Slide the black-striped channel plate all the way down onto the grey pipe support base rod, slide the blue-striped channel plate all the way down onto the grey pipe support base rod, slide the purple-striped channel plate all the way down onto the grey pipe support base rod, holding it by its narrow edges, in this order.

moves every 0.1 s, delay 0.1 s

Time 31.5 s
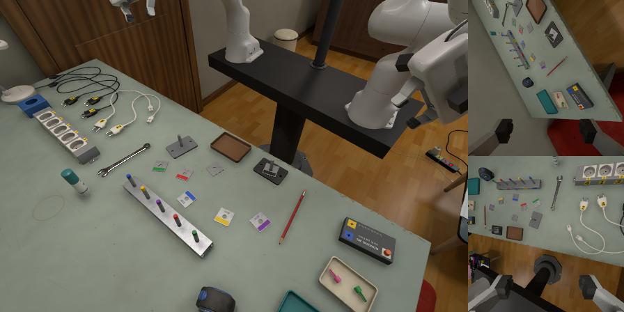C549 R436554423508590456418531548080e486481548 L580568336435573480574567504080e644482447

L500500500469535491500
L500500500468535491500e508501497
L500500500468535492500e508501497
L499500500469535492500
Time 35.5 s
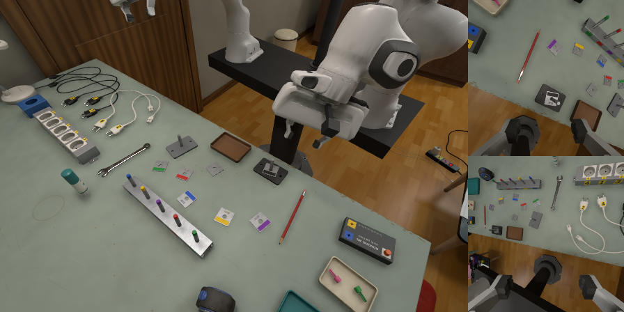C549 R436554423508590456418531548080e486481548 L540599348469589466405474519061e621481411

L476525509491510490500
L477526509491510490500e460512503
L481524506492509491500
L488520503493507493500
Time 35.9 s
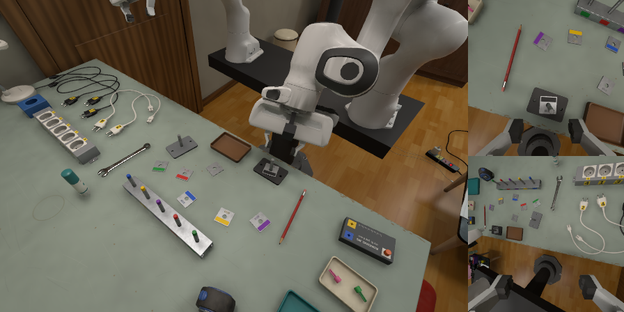C549 R436554423508590456418531548080e486481547 L529612351478588457407495536054e599487410

L494514502495504496500
L497507501498502498497
R500500500 L499501500500501499497
L501499499500500500497
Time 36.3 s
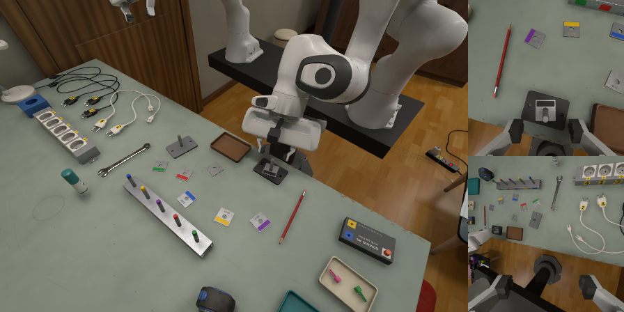C549 R436554423508590456418531548080e485481548 L527616352480587454409500540054e595489411

L501500500500500501497
hold
L500500500
hold
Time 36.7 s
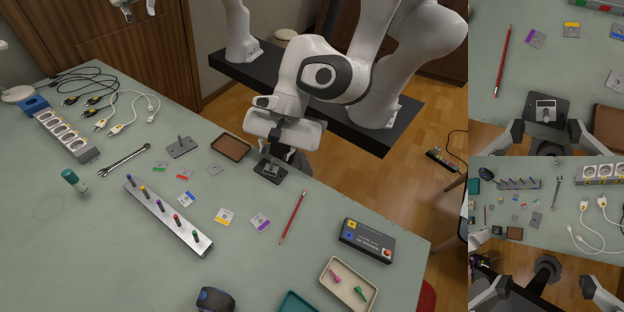C549 R436554423508590456418531548080e486481547 L527616352479586454409500541051e595489411

hold
hold
L500509500
L500518501
L500524501500500499500
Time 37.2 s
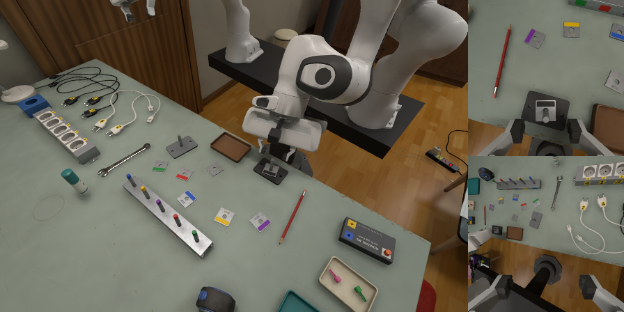C549 R436554423508590456418531548080e486481547 L527618352479586454409500540051e591491410

L500524500
L500522500
L500517500
L501512500
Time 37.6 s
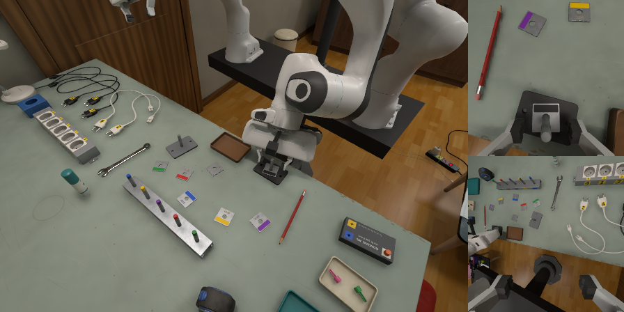C549 R436554423508590456418531548080e486481547 L527627352480586454408500540051e584496409

L500508500
L500504500
L500501500
hold
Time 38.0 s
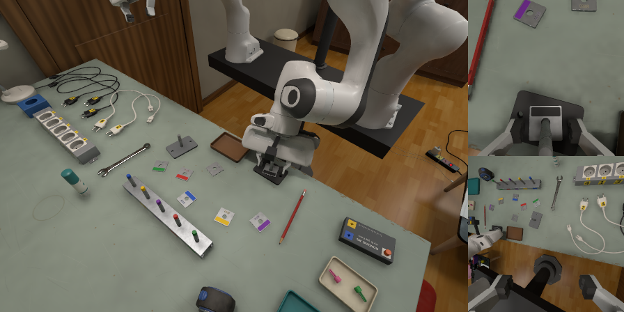C549 R436554423508590456418531548080e486481547 L527631352480587454408500540051e582498407

L500500500500500500460
L500500500500500500460
L500500500500500500460
L500500500500500500460
L500500500500500500490
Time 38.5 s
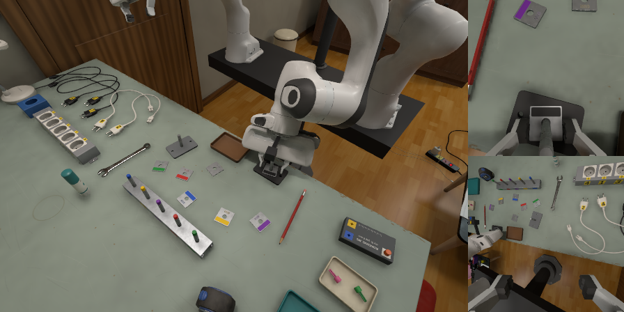C549 R436554423508590456418531548080e486481547 L527631352480587454408500540039e582498407

L500500500500500500490
L500500500500500500490
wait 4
L500491500
L500481500e509490511
L500477500
L500477500
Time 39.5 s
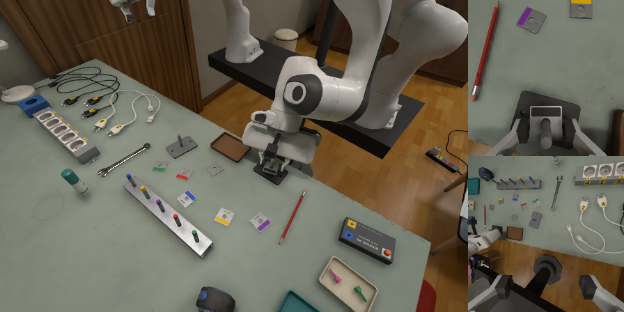C549 R436554423508590456418531548080e486481547 L527627352480587454409500540039e584496409

L499476500
L496476503500501501500
L483480510500504500500
L469485516500506500500
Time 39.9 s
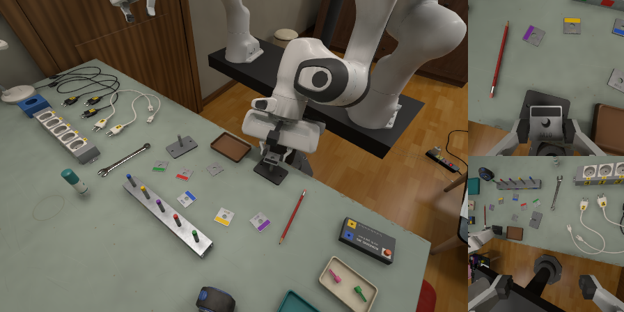C549 R436554423508590456418531548080e486481547 L526617353479587455409500541039e593490412

L459492521500507500500
R500500500 L454498523500507501500
L453501524499507501500
L453502524499508501500
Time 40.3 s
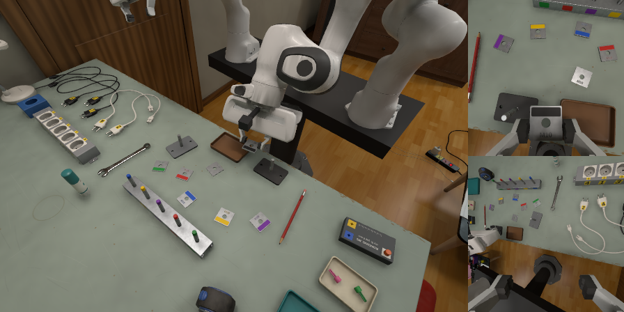C549 R436554423508590456418531548080e486481548 L507613362475587457414500551039e589492414

L453502524500508501500
L454502524500508501500
L453501524500508501500
L453502524500508501500
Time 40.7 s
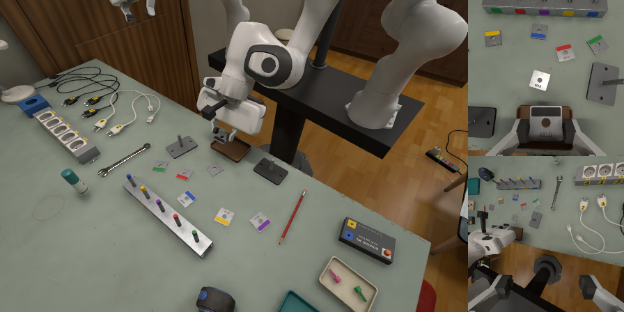C549 R436554423508590456418531548080e485481548 L486614372470587460421501561039e580498414

L455502523500508501500
L459502521500507501500
L468501517500505501500
L478502511500503501500
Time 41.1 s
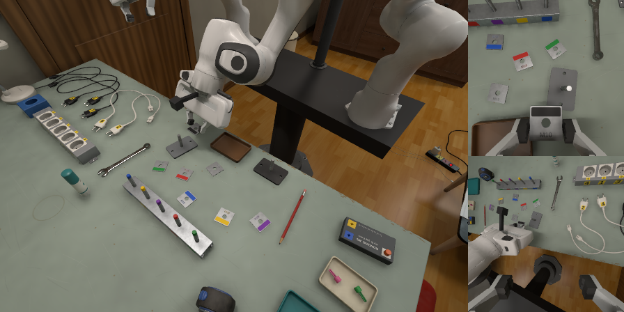C549 R436554423508590456418531548080e485481548 L469614380466587464427500569039e574503414

L489501505500502501500
hold
L500500500
hold
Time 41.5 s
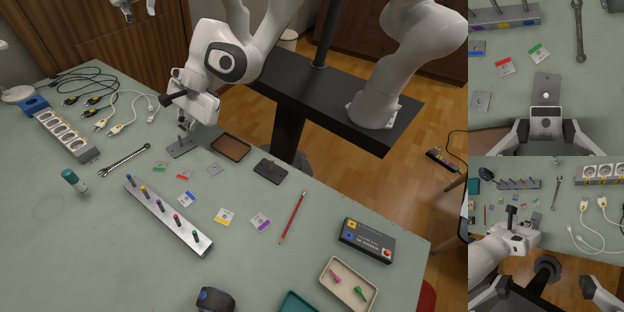C549 R436554423508590456418531548080e485481548 L463615383465587465429500571039e572506413

L499500499
L494501494
L488502489
L488504489e492510497
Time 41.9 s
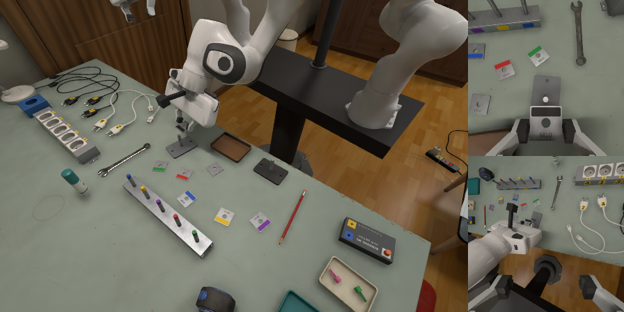C549 R436554423508590456418531548080e485481548 L460615380465587465429500571039e570508412

L491504492
L494505495
L497506496
L498505499
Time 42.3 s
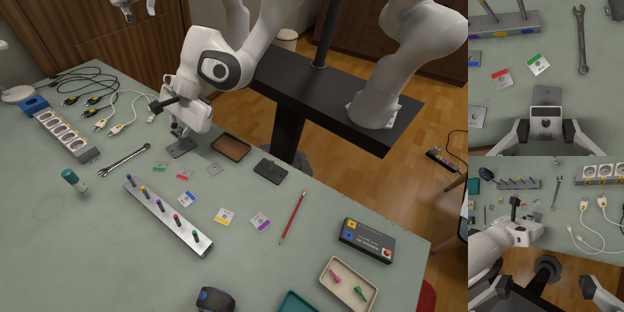C549 R436554423508590456418531548080e485481548 L457617377465587465429500571039e568511411

L499504500
L501506500
L501506500
L500503500
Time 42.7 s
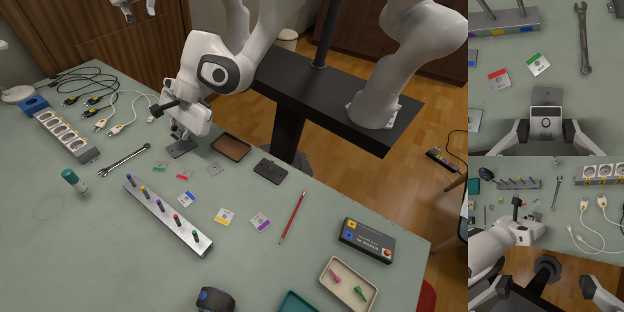C549 R436554423508590456418531548080e485481548 L457620377465587465429500571039e567512411

hold
hold
hold
L500506500
L500513500
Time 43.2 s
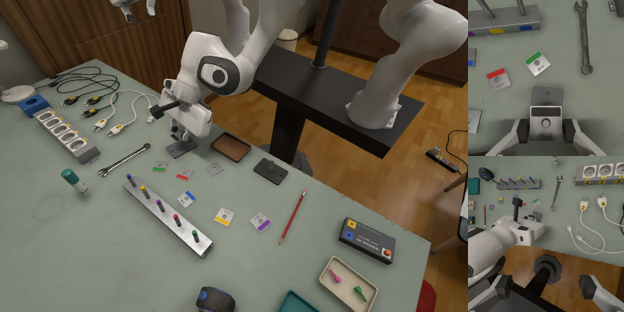C549 R436554423508590456418531548080e485481548 L457620377465587465429500571039e567513411

L500517500
L500516500
L500515501
L500514501
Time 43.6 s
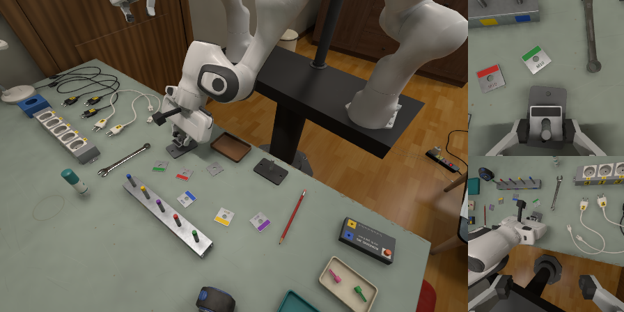C549 R436554423508590456418531548080e485481548 L457626377465587465429500571039e564517411

L500510500
L500507500
hold
hold
